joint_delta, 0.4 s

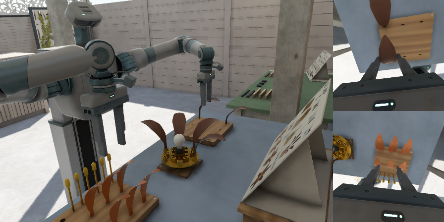R joints 110 58 -93 111 -75 99 -126, 535 -334 246, 0 0 -100, 0 -100 0, 62. L joints 122 74 -121 121 -83 85 45, 470 431 141, 0 0 -100, 0 -100 0, 61. Torso joints 665. Base. Camera 1031 -770 578, -53 77 -34, 83 55 -5

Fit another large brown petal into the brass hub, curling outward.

L584436567482619590443490 B500500500
